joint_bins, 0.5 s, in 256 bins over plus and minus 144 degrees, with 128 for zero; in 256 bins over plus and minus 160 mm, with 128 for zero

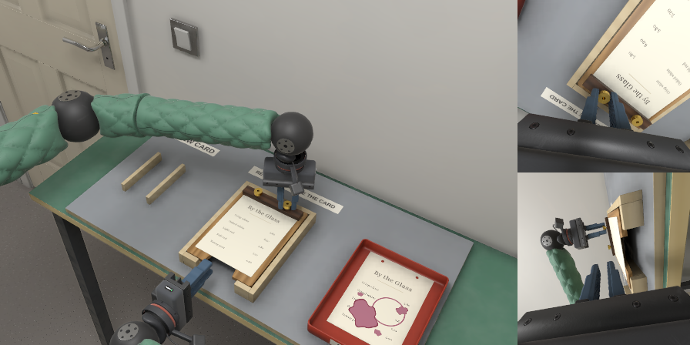R joints 91 48 -112 141 -19 -75 13, 657 -70 93, 94 34 -4, -4 -1 -100, 13. L joints 88 18 -81 75 86 -97 103, 914 -17 78, 0 0 -100, -73 68 0, 18. Torso joints 573. Base. Camera 331 -679 1026, 43 57 -69, 80 -60 0

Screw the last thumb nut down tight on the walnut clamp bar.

128 128 128 128 128 128 128 31 128 128 128 128 128 128 75 0 130 128 128 128
